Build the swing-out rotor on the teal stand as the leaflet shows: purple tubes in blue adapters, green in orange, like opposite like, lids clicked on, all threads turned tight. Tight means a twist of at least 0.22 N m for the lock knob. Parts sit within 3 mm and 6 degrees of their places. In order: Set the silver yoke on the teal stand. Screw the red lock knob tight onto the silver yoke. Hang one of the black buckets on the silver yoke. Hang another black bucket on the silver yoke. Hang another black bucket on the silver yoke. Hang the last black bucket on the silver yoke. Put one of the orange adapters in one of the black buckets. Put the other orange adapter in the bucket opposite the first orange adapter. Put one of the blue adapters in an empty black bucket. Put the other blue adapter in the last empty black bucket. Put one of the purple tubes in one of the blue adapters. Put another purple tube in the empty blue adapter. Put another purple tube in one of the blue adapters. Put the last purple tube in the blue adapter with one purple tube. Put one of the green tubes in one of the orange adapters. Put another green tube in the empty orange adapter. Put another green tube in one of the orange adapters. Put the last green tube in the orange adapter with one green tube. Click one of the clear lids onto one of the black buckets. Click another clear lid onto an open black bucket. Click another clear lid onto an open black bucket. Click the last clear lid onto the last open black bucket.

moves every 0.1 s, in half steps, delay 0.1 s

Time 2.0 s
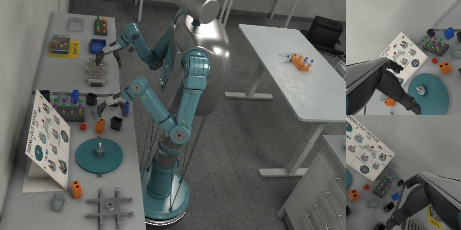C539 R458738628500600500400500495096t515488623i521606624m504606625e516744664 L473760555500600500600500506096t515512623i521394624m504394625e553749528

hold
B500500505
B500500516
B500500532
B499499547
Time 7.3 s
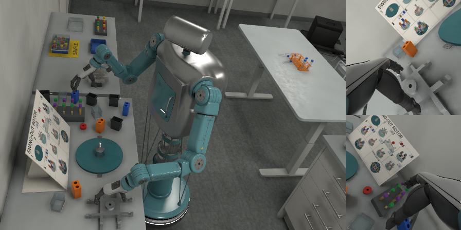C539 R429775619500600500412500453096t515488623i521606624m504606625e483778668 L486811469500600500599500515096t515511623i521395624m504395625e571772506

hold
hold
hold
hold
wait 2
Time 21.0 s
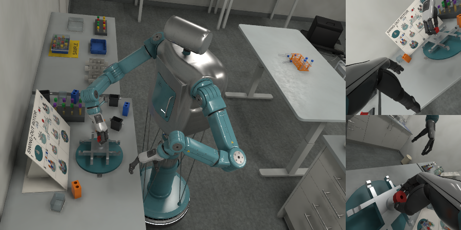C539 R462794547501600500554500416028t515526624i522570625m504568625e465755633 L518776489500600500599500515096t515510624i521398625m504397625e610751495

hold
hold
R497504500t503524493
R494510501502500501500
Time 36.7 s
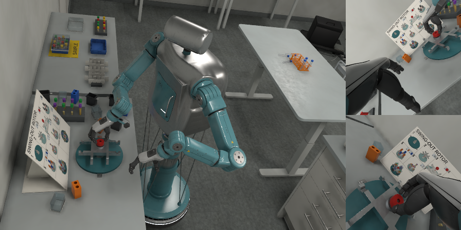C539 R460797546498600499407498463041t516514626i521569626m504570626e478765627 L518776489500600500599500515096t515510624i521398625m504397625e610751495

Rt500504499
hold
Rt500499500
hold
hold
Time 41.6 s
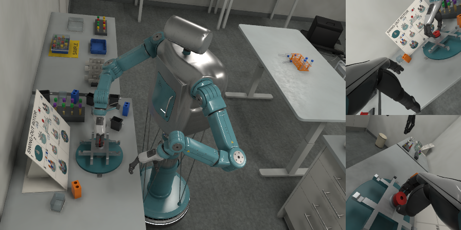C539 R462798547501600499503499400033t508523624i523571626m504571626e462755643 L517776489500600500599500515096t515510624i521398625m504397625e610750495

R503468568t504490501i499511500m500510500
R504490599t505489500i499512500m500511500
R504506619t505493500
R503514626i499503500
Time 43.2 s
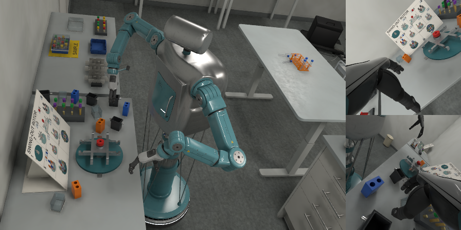C539 R466799639500600499504499400056t515511624i521583626m504582625e482717723 L517776489500600500599500515096t515510624i521398625m504397625e610751495

R499516557502498501500
R499514527
R500510510
hold
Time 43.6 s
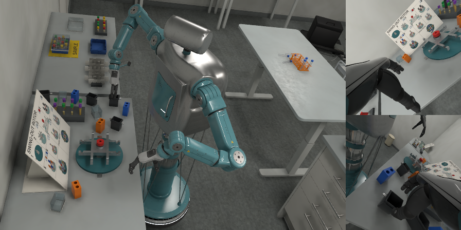C539 R466803653500600500504500400056t515511624i521583626m504582625e486708726 L517776489500600500599500515096t515510624i521398625m504397625e610751495

hold
hold
R501518498500498500500
R501534498501496498500t501503501i500498500m500497500
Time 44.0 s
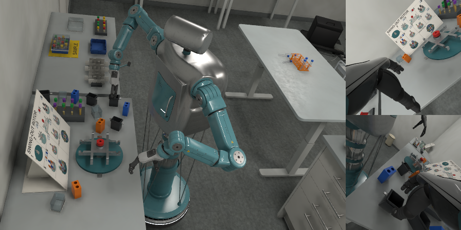C539 R466804653500600500505500400056t515511624i521583626m504582625e485710726 L517776489500600500599500515096t515510624i521398625m504397625e610750495

R501544498501496498500t501509501i500492500m500492500
R501540498500496500500t500512500i500488500m500488500
R501524498t500511500i500488500m500488500
R500508500t500503499i500497499m500499499
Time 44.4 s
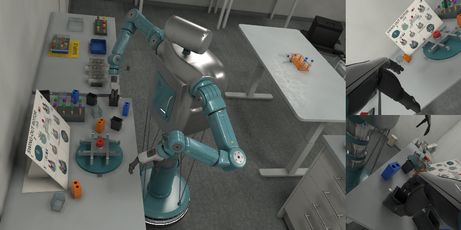C539 R466812653500600500507500400039t515520625i521574626m504573625e484715725 L517776489500600500599500515096t515510624i521398625m504397625e610750495

Rt501515497i500492498m500498499
Rt503530490i499482494m501493497
Rt504539485i499475492m501488496
Rt504535486m501487496
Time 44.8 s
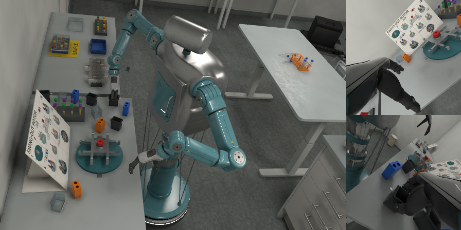C539 R466812653500600500507500400033t515525623i521572625m504573625e483716725 L517776489500600500599500515096t515510624i521398625m504397625e610750495

Rt504536485i499472490m500484495
hold
hold
Rt504535486i499473491
Rt503533487i499474492
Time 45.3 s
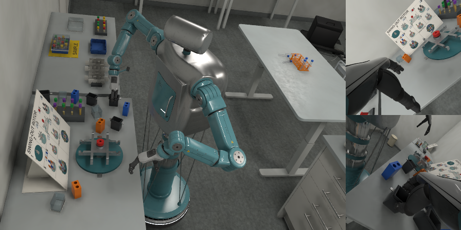C539 R466812653500600500507500400032t515525624i521572625m504572625e483716725 L517776489500600500599500515096t515510624i521398625m504397625e610750495

R500486497t503532488i499475492m501486496
R501462493t503531489i500476493
R499444472t503530489m501487496
R500436434t503529490i500477493
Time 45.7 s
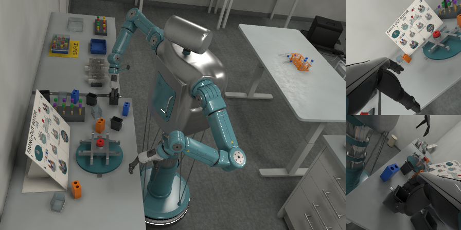C539 R466807652500600500507500400032t515525624i521572625m504572625e484714725 L517776489500600500599500515096t515510624i521398625m504397625e610751495

R499442403498498499500i498478493m500487496
R497452386497498500500t502528491i498479494m500488496
R499458380497498500500e451586452
R499460378t502527491i499480494e441588432
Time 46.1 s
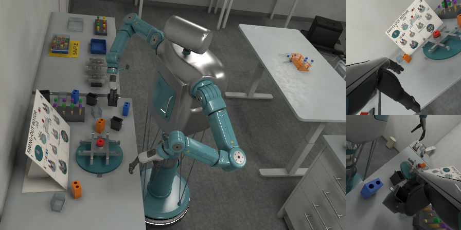C539 R466796631500600499509499400032t515524624i521571625m504572625e480722722 L517776489500600500599500515096t515510624i521398625m504397625e610750495

R499462378
R499466378497500500500t503528491
R500468376497498500500t503529490i500478494
R500470376497498500500
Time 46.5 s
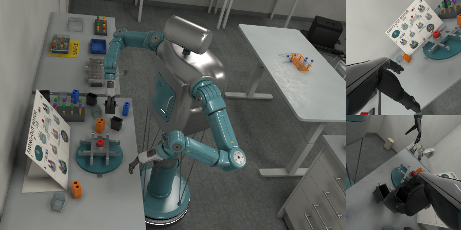C539 R466789606500600499509499400032t515524624i521571625m504572625e467740705 L517776489500600500599500515096t515510624i521398625m504397625e610751495

R500472376
R500476376496498502500
R501478374
R501482374
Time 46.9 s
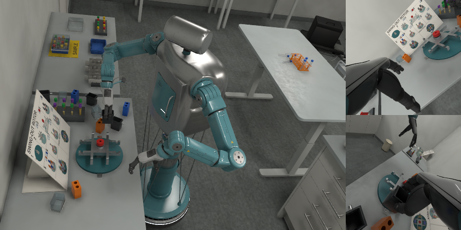C539 R465783579500600497511497401032t515524624i522571625m505572625e458749678 L517776489500600500599500515096t515510624i521398625m504397625e610750495

R499486373497498500500
R499488373t503528491i498480494
R499492373496498502500
R498494375
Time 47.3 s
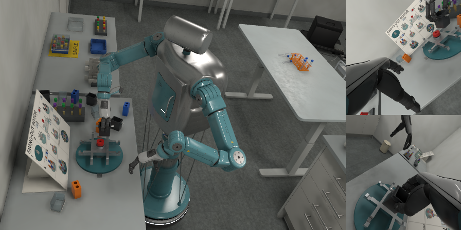C539 R465780553500600497512497401032t515524624i522571625m505572625e457750651 L517776489500600500599500515096t515510624i521398625m504397625e610750495

R498508382
R499530393497498500500
R499548423
R499556459
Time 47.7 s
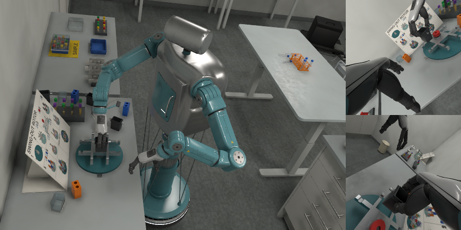C539 R465784529500600496513496401032t515524624i521571625m504571625e463746627 L517776489500600500599500515096t515510624i521398625m504397625e610750495

R497548488
R498530499
hold
R500504500499500502500
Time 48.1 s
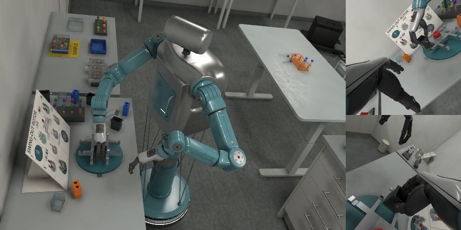C539 R465792525500600495513495401032t515524624i521571625m504571625e467749622 L517776489500600500599500515096t515510624i521398625m504397625e610751495

hold
hold
hold
R499504502
R498510503
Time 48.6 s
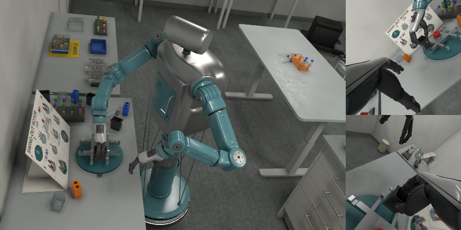C539 R465792525499600495513495401032t515524624i521571625m504571625e467749623 L517776489500600500599500515096t515510624i521398625m504397625e610751495

R498522503e500502503
R499536502
R498548499
R501554498
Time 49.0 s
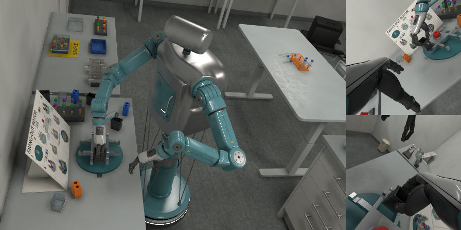C539 R465797526499600495513495401032t515524624i521571625m504571625e467750623 L517776489500600500599500515096t515510624i521398625m504397625e610750495

R500544500499498502500
R499530502
R500522500
R500516500e500498497
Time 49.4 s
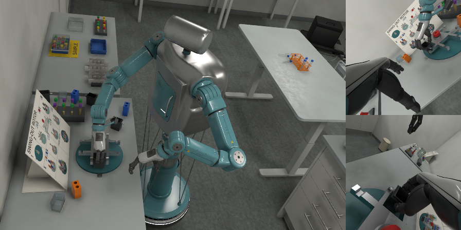C539 R465806526499600495514495401032t515524624i521571625m504571625e470753622 L517776489500600500599500515096t515510624i521398625m504397625e610750495

R500510500e497494498
R500502500
hold
hold
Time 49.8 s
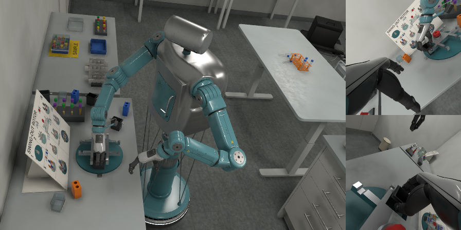C539 R465809526499600494514495401033t515523624i521571626m504572625e470753622 L517776489500600500599500515096t515510624i521398625m504397625e610750495

hold
Rt502514497i500489498m500494498
Rt501500500i500499500m500499500
Rt500499500i500501500m500501500
Rt500499500i500502500m500502500
Rt500499500i500502500m500502500
Rt500498500i500502500m500503500
Rt500493500i500507500m500507500
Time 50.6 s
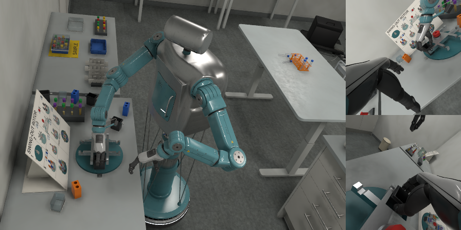C539 R465809526499600494514495401038t515521624i521574626m504574625e470753622 L517776489500600500599500515096t515510624i521398625m504397625e610750495

Rt500492500m500506500
Rt500495500i500504500m500503500
Rt500495500i500500499
R499488502i500499500m500499500
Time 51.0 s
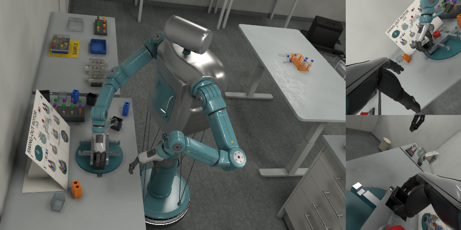C539 R465808525499600494514495401048t515517624i521580626m504580625e470753622 L517776489500600500599500515096t515510624i521398625m504397625e610750495

R499464502
R496436512500502500500t500492500i500503500m500503500
R491416531502504501500t500495500
R485420559503506500500t500498500
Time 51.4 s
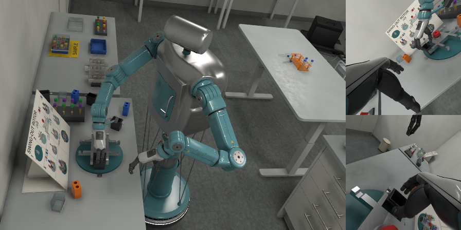C539 R464801527498600494514495401052t515513624i521580626m504580625e468751624 L517776489500600500599500515096t515510624i521398625m504397625e610750495

R477444588501510498500
R471472609501512498500
R470494621502514497500
R469508622502514497500e480504621
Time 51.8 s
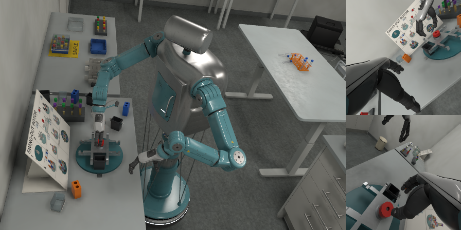C539 R460789543498600495507495400057t515511624i521582625m504582625e459750641 L517776489500600500599500515096t515510624i521398625m504397625e610750495

R469514622504514498500
R470518621503514500500
R470516621503514500500
R469516622502514497500
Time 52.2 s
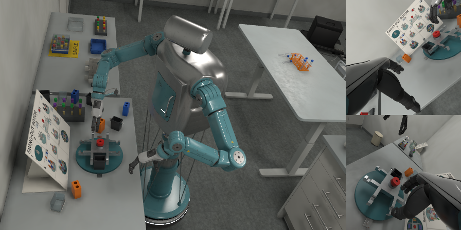C539 R454791569498600496497496400057t515511624i521582625m504582625e457750666 L517776489500600500599500515096t515510624i521398625m504397625e610751495

R469516622502512497500
R468516620501512498500
R468516620503514500500
R468516620503514500500
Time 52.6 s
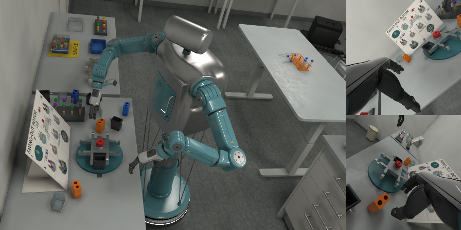C539 R447794594499600497487497401057t515511624i521582625m504582625e462746690 L517776489500600500599500515096t515510624i521398625m504397625e610751495

R471516619501514498500
R470516621501514498500
R468516620504514498500
R468514617503514500500
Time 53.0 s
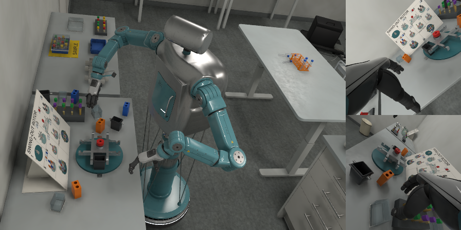C539 R441797620499600498477498403057t515511624i521582625m504582625e470735710 L517776489500600500599500515096t515510624i521398625m504397625e610750495

R470514614501514498500
R474516599501512498500
R482518569
R491516538501504498500
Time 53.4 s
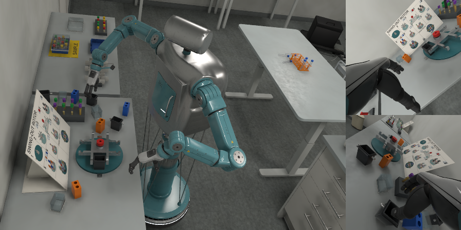C539 R434801645500600500467499406057t515511624i521582625m504582625e479722721 L518776489500600500599500515096t515510624i521398625m504397625e610750495

R496512515
R498506503
R500504500
hold
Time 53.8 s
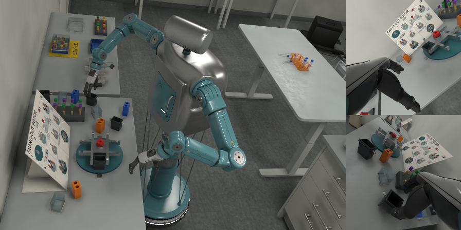C539 R433803648500600500466500406057t515511624i521582625m504582625e479722721 L517776489500600500599500515096t515510624i521398625m504397625e610750495

hold
hold
R501516498500498503500
R501534498t500504500i500497500m500497500
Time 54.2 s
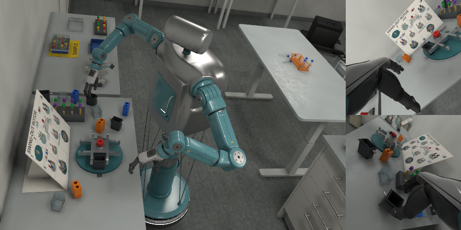C539 R434803648500600500466500406057t515511624i521582625m504582625e479722721 L517776489500600500599500515096t515510624i521398625m504397625e610750495

R501544498500498500500t500510500i500492500m500491500
R501540498500498500500t500513500i500488500m500488500
R501526498500498500500t500511500i500488500m500488500
Rt500498500i500495500m500500499
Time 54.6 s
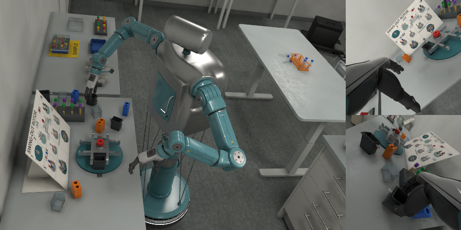C539 R434812647499600500467500405037t515520624i521572625m504572626e478727719 L517776489500600500599500515096t515510624i521398625m504397625e610750495

Rt500505499i499497499m500499499
Rt502522494i499488496m500494497
Rt504538487i499479493m500488496
Rt504538485i499476492m500487496
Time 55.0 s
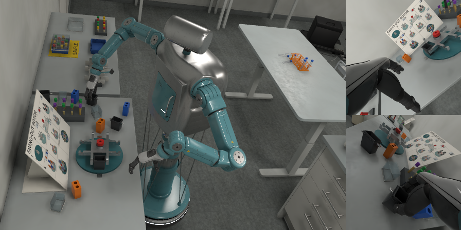C539 R434812648500600500468500405033t515523624i521571625m504571625e478727719 L517776489500600500599500515096t515510624i521398625m504397625e610750495

Rt504538485i499473491m500485495
Rm501484495
hold
Rt503537485i500474491m501485495
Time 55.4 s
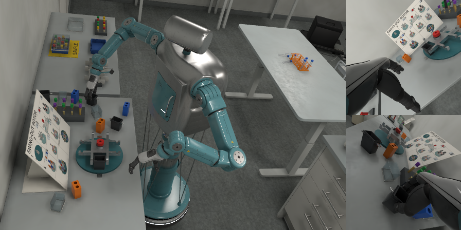C539 R434812648500600500468500405032t516524624i520570625m504571625e478727719 L517776489500600500599500515096t515510624i521398625m504397625e610750495

Rt503535487i500475492m500486496
R501486498t503533488i500477493m500487496
R500462497t502531489i500478493
R504434485500498500500t502530490i499479494m500488496
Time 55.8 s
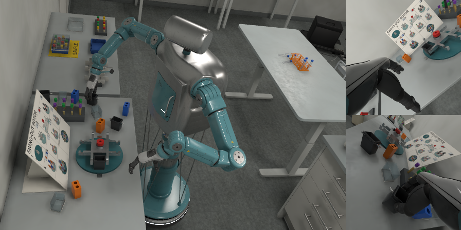C539 R434810647500600500468500405032t515524624i521570625m504571625e478727719 L517776489500600500599500515096t515510624i521398625m504397625e610750495

R511414463499494502500t502529491i499480494
R520416435497488500500t502528491
R528434408497484500500t502527491i500481494m501489496
R533458392497482500500t502527492i500481495e461542459
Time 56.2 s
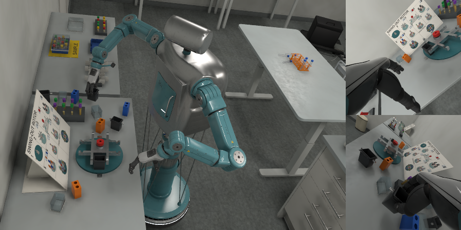C539 R437794638499600499473499404032t515523624i521570625m503571625e478723720 L518776489500600500599500515096t515510624i521398625m504397625e610750495

R537476384496482502500
R538484383496480502500t502529491i499480494m500488496
R538488383496480502500
R538488383496480502500
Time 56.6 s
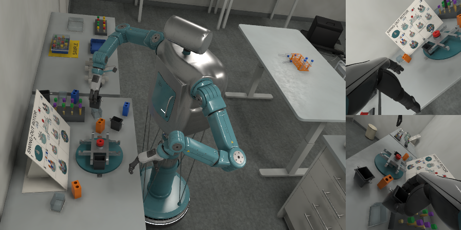C539 R445789610498600497489496401032t515523624i522570625m504571625e466737705 L517776489500600500599500515096t515510624i521398625m504397625e610750495

R538488383494482501500
R538486383496482499500
R538486383497480500500
R535492386496480502500
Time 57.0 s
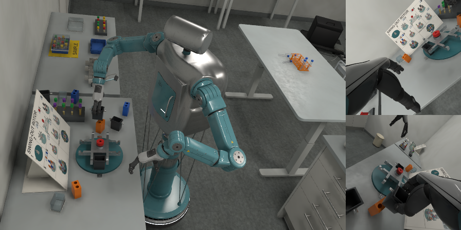C539 R453786585499600494503494400032t515523624i521570625m504571625e459746683 L517776489500600500599500515096t515510624i521398625m504397625e610750495

R532500396496482502500e483516401
R527512420497488500500
R515528454497492500500
R507532481
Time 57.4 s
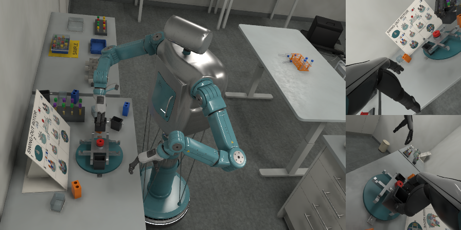C539 R458788569499600492512493401032t515523624i521570625m504571625e456749669 L517776489500600500599500515096t515510624i521398625m504397625e610750495

R501520496
R500508500
R500504500
hold
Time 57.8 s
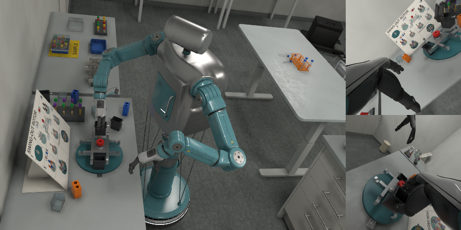C539 R459792567499600492513492401032t515523624i521570625m504571625e457751666 L517776489500600500599500515096t515510624i521398625m504397625e610750495

hold
hold
R500504500
R499510502
R500522500
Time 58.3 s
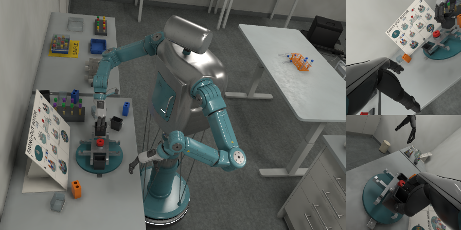C539 R459793567499600492513492401032t515523624i521570625m504571625e458752666 L517776489500600500599500515096t515510624i521398625m504397625e610750495

R500534500
R502548501501498498500
R502554501
R500544500500500500500
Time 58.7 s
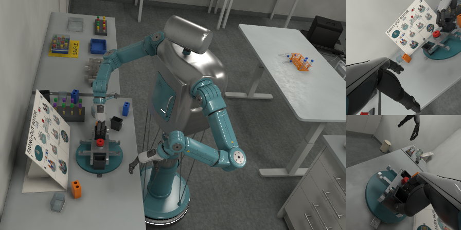C539 R459801568500600492514492401032t515523624i521570625m504571625e459754666 L517776489500600500599500515096t515510624i521398625m504397625e610750495

R500530500
R500522500
R500518500
R500512500
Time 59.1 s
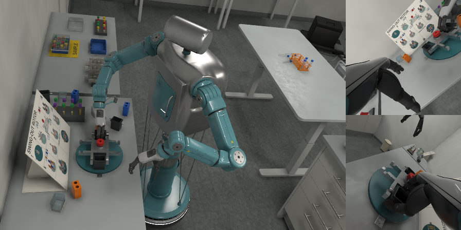C539 R459808568499600492513492401032t515523624i521570625m504571625e461757666 L517776489500600500599500515096t515510624i521398625m504397625e610750495

hold
Rt503528491i499481494
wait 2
Rt501515497i500490498m500494498
Rt499500500i501500500m500500501
Rt500499500i500501500m500501500
